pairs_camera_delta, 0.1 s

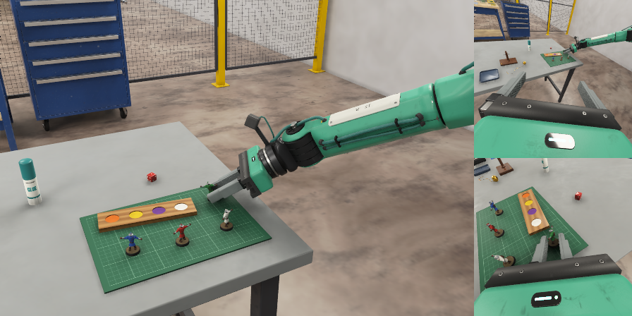R -46 70 883, -86 47 21, -4 -47 88, 23. L -241 152 138, 8 -18 98, 99 8 -7, 110. Camera 1309, 1 -89 -46

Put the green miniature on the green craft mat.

R: position x=+1 y=+3 z=+1 rotation rx=+0.0 ry=+0.2 rz=-0.5 grip=-10 | L: position x=+0 y=+0 z=+0 rotation rx=+0.1 ry=+0.0 rz=+0.0
